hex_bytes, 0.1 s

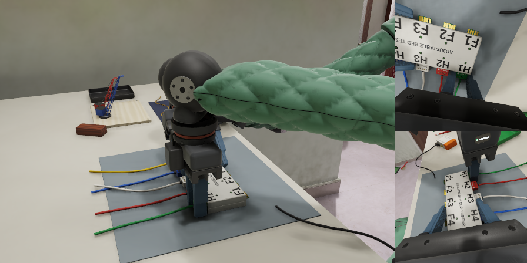R 5 334 627, 24 64 -73, -95 0 -32, 69. L -8 348 514, 1 100 0, 32 0 -95, 24. Camera 362, -1 39 92, 100 2 0

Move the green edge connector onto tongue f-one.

7FF8007FF8008008007577FD800805800800800FFF
